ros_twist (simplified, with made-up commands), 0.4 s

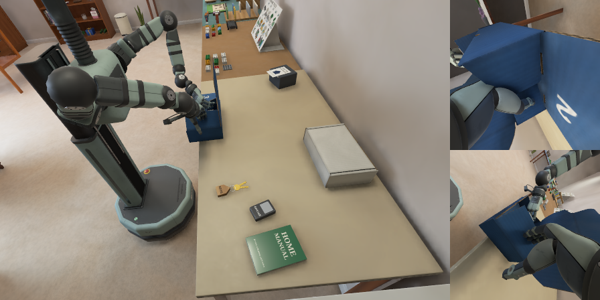R 442 -150 903, 22 0 -98, 1 100 1, 76, tips 13 -6 104, 18 82 106, 3 84 105, -11 85 102. L 485 106 811, 83 4 -56, -4 100 2, 0, tips 14 -35 104, 18 -45 105, 5 -43 104, -10 -42 100. Base. Camera 549 -844 1462, -2 69 -72, 99 -7 -9

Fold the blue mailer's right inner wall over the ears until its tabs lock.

right_twist: {linear: {x: 0.017, y: 0.091, z: -0.052}, angular: {x: -0.01, y: -0.31, z: 0.01}}
right_gripper: {position: 0.063}
right_thumb: {thumb_x: 0.001, thumb_y: 0.007, thumb_z: 0.000}
right_index: {index_x: 0.001, index_y: -0.015, index_z: 0.002}
right_middle: {middle_x: 0.001, middle_y: -0.008, middle_z: -0.001}
right_ring: {ring_x: 0.000, ring_y: -0.014, ring_z: 0.000}
left_twist: {linear: {x: 0.003, y: 0.001, z: 0.011}, angular: {x: 0.00, y: 0.08, z: 0.00}}
left_gripper: {position: 0.000}
left_thumb: {thumb_x: 0.000, thumb_y: 0.000, thumb_z: 0.000}
left_index: {index_x: 0.000, index_y: -0.003, index_z: 0.003}
left_middle: {middle_x: 0.000, middle_y: 0.003, middle_z: 0.000}
left_ring: {ring_x: -0.001, ring_y: 0.002, ring_z: -0.002}
cmd_vel: {linear: {x: 0.000, y: 0.000}, angular: {z: 0.000}}
